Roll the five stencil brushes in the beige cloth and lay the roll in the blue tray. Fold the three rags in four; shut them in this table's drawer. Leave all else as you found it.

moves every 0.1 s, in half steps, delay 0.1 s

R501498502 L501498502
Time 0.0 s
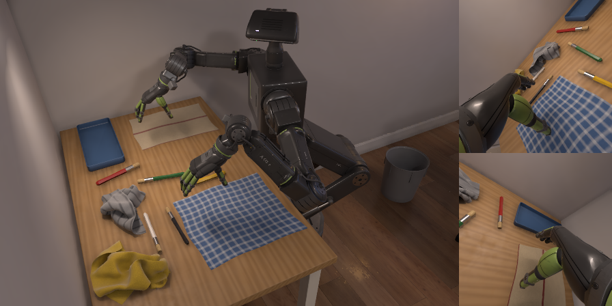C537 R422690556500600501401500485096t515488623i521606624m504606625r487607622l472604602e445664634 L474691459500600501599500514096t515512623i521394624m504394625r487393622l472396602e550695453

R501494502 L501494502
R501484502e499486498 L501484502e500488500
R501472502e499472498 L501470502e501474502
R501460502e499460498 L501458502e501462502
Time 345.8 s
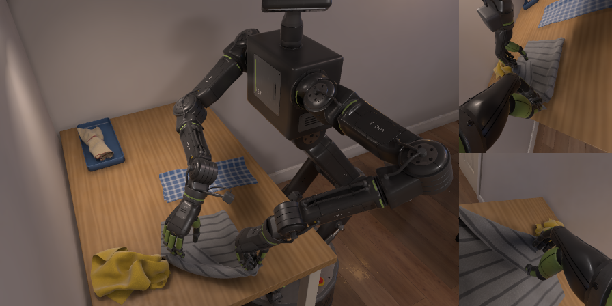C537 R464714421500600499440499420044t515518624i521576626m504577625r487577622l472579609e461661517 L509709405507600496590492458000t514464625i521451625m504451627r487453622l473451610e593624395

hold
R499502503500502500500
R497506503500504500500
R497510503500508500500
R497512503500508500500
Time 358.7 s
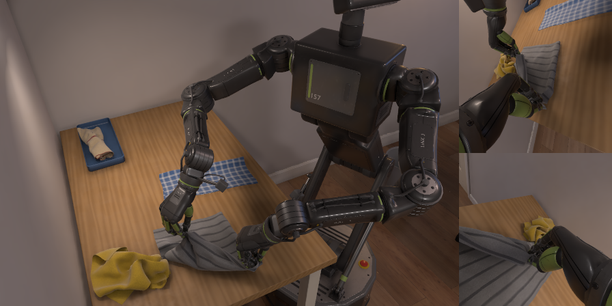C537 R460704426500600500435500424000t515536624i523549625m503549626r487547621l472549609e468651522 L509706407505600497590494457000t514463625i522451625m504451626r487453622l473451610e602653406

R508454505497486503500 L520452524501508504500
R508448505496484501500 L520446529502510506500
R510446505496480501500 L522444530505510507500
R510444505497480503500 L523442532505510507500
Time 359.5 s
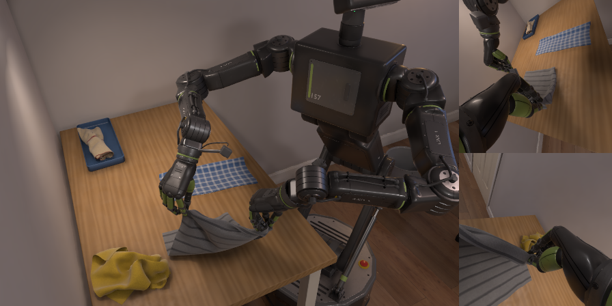C537 R463683427496600493457492410000t515537624i523550625m503549626r487547621l472549609e464643529 L518684419496600502583505445000t514463625i522450625m504451627r487453622l473451610e612647403

R512454504494482502500 L521452531505510507500
R513454501494482502500 L521454531505510507500
R513454501493482503500 L521454531507510508500t501489496
R513452501492482501500 L521454531507510508500i498507497
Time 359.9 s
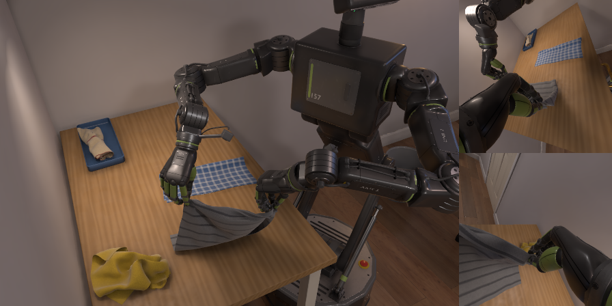C537 R465675427496599489468488406000t515537624i523550625m503549626r487547621l472549609e463640531 L521676424492599506579510440000t514462626i522450625m504450627r487453622l473451610e615646402

R513452501492482501500 L521454532507510508500
R514454499490482502500 L521454532507510508500
R514454499490482502500 L521454531507510508500
R514456499492482501500 L518456529507510508500
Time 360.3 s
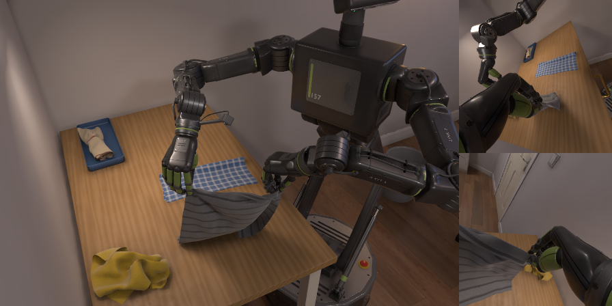C537 R468664426497598480482480404000t515537624i523550625m503549626r487547621l472549609e462637534 L525665432485598513573519434000t514463625i521450625m504451626r487453622l473451610e619644401

R514456499492482501500 L518456529507510506500
R514454499490480502500 L518456529507512506500
R517452500489480500500 L519452531507512508500e507490497
R516450498487478501500 L519452533510512509500
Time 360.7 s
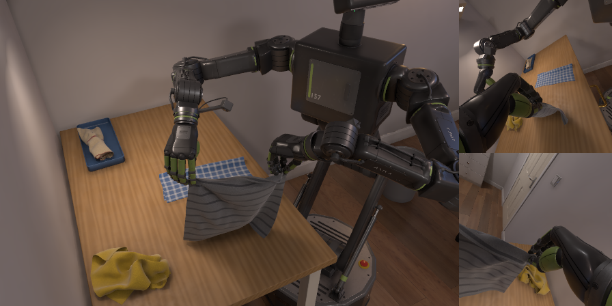C537 R471654426499596473496473404000t515537624i523549625m503549626r487547621l472549609e461635535 L529655438482596519566527430000t514463625i521450625m504451626r487453622l473451610e620643401

R518448497487476499500 L519450533510512509500
R519448495487476499500e499488498 L519450531510512509500
R519450495487478499500 L517450532509512507500
R517456495489480498500 L516456530509510507500
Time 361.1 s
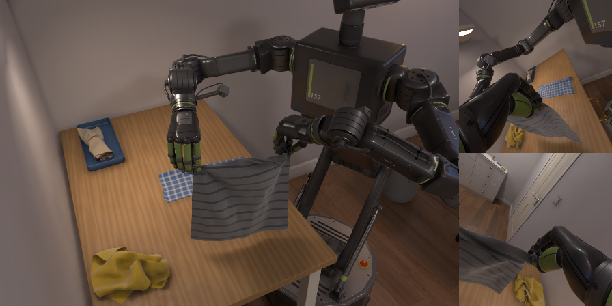C537 R475645424504594465511465407000t515537624i523549625m503549626r487547621l472549609e461634535 L532646444478594527559535427000t514463625i521450625m504451626r487453622l473451610e621642401

R516460496490480497500 L515460526508510505500
R514468497491484499500 L512470521508508503500
R510476498493490498500 L508476514506506504500
R506488500497494499500 L504488509
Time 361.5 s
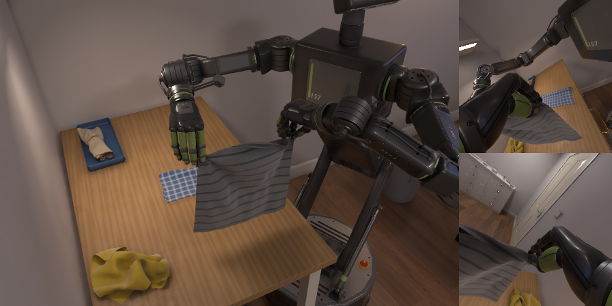C537 R478637423510591459523458412000t515537624i523549625m503549626r487547621l472549609e462633533 L534638450476591534552542426000t514463625i521450625m504451626r487453622l473451610e619641401

R503494501
hold
L503498501
hold
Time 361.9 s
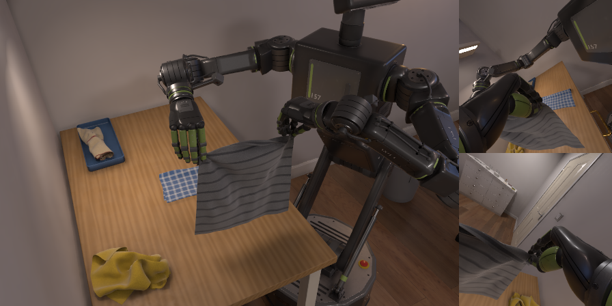C537 R478636423511591459524458412000t515537624i523549625m503549626r487547621l472549609e462633532 L534637450476591535552542426000t514463625i521450625m504451626r487453622l473451610e619641401

hold
hold
hold
hold
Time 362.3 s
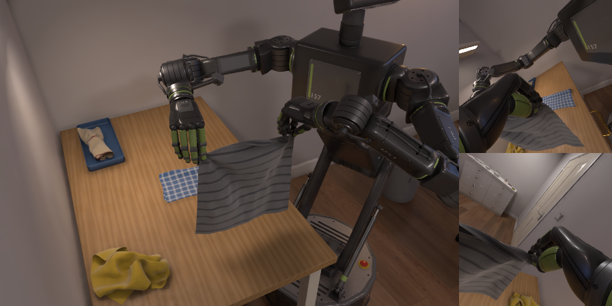C537 R478636423511591459524458412000t515537624i523549625m503549626r487547621l472549609e462633532 L534637450476591535552542426000t514463625i521450625m504451626r487453622l473451610e619641401

R503500501 L503498503
hold
L503500501
R503498501
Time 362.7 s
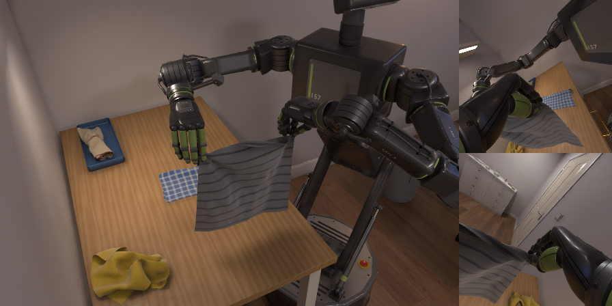C537 R478637423511591459524458412000t515537624i523549625m503549626r487547621l472549609e462633532 L534637450476591535552542426000t514463625i521450625m504451626r487453622l473451610e619642401

L503498501
hold
hold
hold
